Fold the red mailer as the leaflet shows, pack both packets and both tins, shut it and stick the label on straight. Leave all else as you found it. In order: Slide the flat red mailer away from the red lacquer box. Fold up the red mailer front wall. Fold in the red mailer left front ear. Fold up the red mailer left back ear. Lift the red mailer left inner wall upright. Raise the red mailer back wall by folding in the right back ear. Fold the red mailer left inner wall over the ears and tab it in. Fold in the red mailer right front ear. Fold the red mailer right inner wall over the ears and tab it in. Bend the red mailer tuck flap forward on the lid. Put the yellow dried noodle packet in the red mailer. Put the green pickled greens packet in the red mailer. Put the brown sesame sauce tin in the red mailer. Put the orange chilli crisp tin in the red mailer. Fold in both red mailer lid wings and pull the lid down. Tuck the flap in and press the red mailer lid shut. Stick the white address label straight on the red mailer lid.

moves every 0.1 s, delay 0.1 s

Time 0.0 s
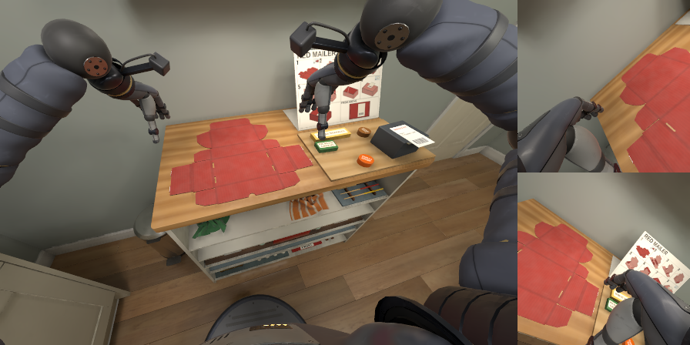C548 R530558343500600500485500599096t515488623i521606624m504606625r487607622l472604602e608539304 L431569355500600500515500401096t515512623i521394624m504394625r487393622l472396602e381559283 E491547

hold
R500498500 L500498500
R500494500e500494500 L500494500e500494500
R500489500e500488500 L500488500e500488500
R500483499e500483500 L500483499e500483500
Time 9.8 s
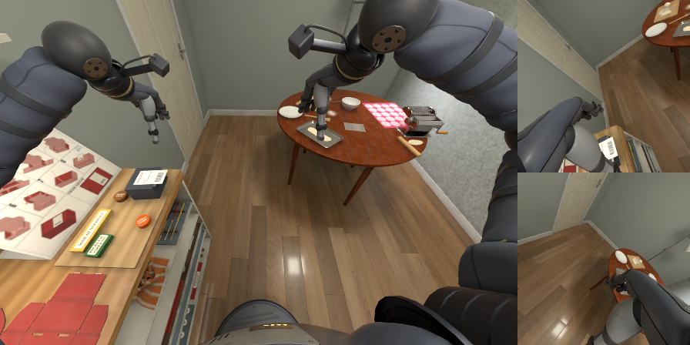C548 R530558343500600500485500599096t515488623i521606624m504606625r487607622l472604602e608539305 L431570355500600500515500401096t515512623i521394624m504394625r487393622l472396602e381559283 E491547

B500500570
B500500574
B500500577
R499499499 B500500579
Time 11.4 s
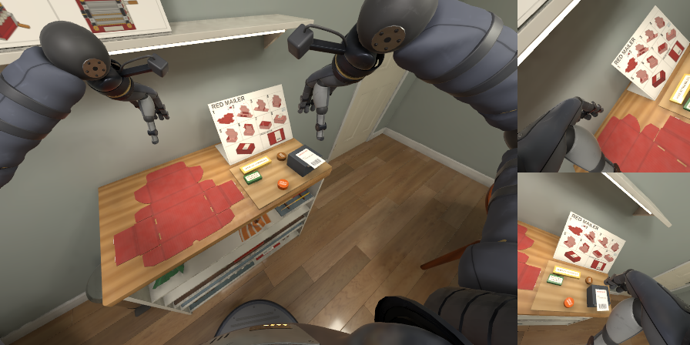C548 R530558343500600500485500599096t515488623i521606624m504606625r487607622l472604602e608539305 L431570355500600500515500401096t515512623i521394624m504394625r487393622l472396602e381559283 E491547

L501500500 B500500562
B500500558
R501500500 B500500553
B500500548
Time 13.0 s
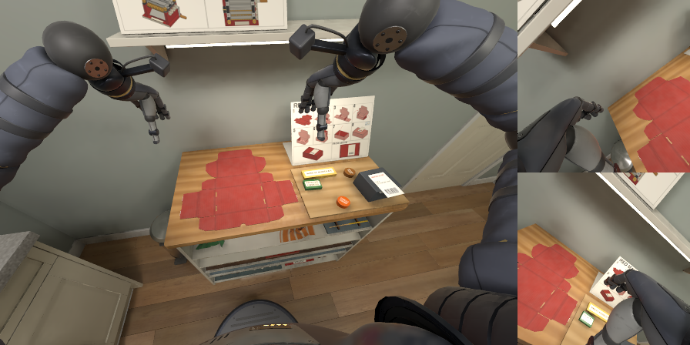C548 R530558343500600500485500599096t515488623i521606624m504606625r487607622l472604602e608539305 L431570355500600500515500401096t515512623i521394624m504394625r487393622l472396602e381559283 E491547

hold
E505506
E519522
E534538
E536540
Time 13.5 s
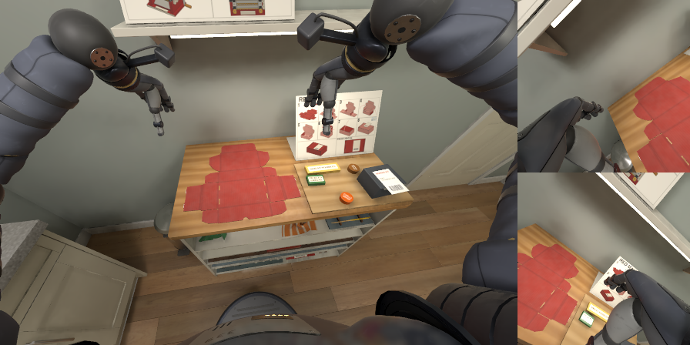C550 R535557342500600500489500599096t515488623i521606624m504606625r487607622l472604602e611538300 L437569359500600500511500401096t515512623i521394624m504394625r487393622l472396602e383558289 E494550

hold
hold
hold
hold
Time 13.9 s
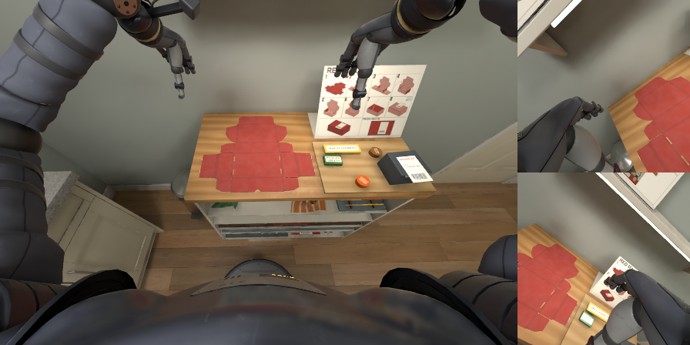C557 R546555339500600500500500600096t515488623i521606624m504606625r487607622l472604602e618536289 L450567366500600500500500400096t515512623i521394624m504394625r487393622l472396602e390556302 E500557

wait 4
Li499500500m500513500r500505501
Li497500500m500539491r500528499l501515506
Li495500500m501556468r501560478l505546502
Li495500500m502546454r502558452l507563477
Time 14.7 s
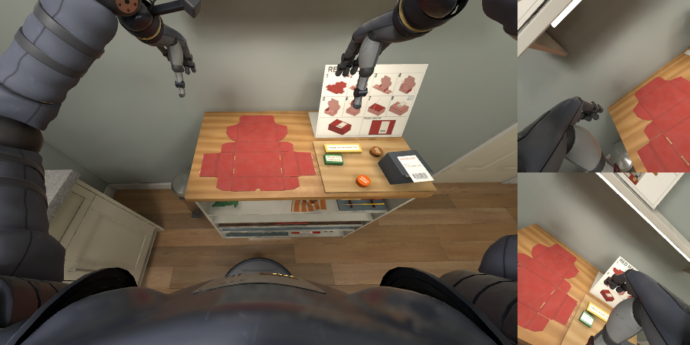C557 R546555339500600500500500600096t515488623i521606624m504606625r487607622l472604602e618536289 L451567366500600500500500400094t515512623i520394624m504411624r488403623l472399604e390556302 E500557

Lm502522460r504534448l506547454
Ll503518458
Ll500500480
Lr500499497l501500496
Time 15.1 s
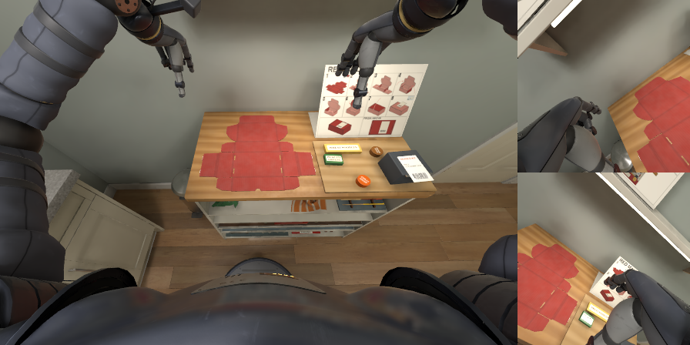C557 R546555339500600500500500600096t515488623i521606624m504606625r487607622l472604602e618536289 L451567366500600500500500400072t515512623i515395624m506456576r490460569l479462567e390556302 E500557

Ll501500498
hold
R499501500 Ll500499498
R497503499498500502500
R494506498496499504500 Ll500500499
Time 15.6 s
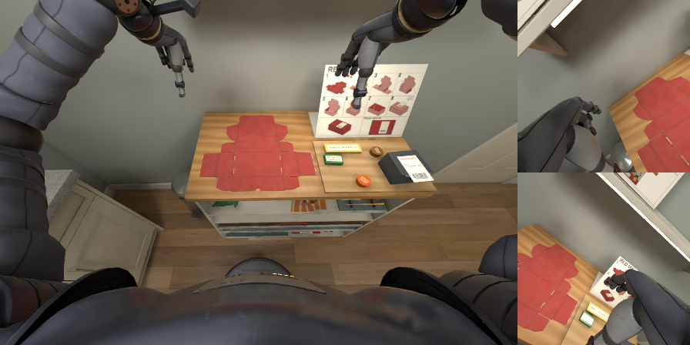C557 R546556339500600500500500600096t515488623i521606624m504606625r487607622l472604602e618536289 L451567366500600500500500400072t515512623i515395624m506456575r490459566l479461560e390556302 E500557

R490510498494499507500
R486513498491499509500
R482515496489499512500e498505503
R478517494486500515500e500507502
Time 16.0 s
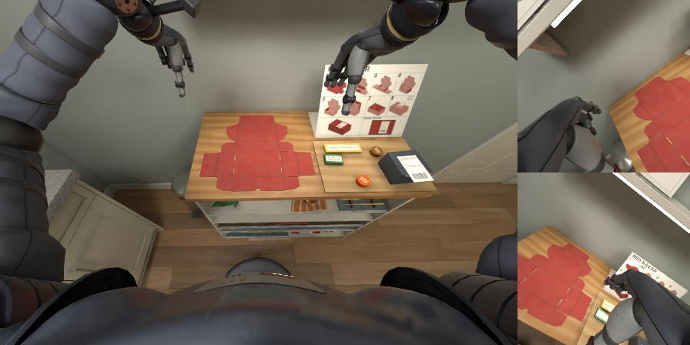C557 R540560337488599488497512599096t515488623i521606624m504606625r487607622l472604602e618539290 L451567366500600500500500400072t515512623i515395624m506456575r490459566l479461560e390556302 E500557

R476517493484501517500e498509504
R473516492481502519500e498512505
R470514491479504522500e498515505
R468512492476506524500e498518505
